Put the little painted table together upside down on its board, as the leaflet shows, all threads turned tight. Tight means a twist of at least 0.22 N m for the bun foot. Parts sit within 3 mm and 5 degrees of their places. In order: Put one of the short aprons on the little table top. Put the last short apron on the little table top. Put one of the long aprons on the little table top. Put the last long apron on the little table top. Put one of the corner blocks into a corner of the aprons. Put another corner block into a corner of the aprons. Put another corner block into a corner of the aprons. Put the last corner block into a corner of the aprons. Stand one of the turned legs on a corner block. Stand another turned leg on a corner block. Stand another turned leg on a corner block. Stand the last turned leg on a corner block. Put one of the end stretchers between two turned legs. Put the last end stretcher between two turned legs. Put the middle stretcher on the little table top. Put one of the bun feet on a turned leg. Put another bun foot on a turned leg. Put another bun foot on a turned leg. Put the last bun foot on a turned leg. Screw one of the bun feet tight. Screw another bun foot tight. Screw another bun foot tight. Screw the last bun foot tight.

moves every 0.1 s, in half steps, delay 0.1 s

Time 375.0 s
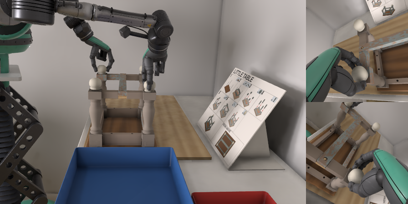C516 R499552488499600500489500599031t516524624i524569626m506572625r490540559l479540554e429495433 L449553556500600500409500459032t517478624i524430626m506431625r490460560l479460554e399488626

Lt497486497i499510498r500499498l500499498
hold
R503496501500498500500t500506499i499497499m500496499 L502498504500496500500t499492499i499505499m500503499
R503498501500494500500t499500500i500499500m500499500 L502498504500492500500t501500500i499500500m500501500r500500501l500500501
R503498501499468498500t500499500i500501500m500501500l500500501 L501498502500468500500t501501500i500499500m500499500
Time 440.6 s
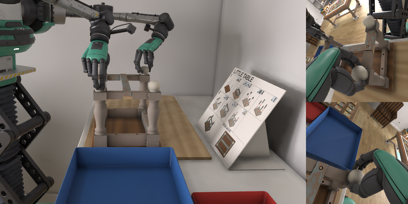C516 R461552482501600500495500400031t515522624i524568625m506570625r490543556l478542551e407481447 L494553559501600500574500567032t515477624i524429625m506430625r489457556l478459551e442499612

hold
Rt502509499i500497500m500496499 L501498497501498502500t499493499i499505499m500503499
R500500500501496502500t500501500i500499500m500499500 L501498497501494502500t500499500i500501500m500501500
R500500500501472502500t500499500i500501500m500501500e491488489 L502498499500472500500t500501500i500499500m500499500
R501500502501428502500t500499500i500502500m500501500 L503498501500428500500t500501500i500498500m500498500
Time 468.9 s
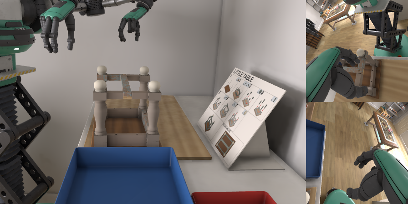C516 R434523470500600499460499408059t514510624i524584626m506584625r490540566l479539559e383450441 L477523581500600501573499568059t515491624i524416626m507416625r490459566l479461559e428489637

done
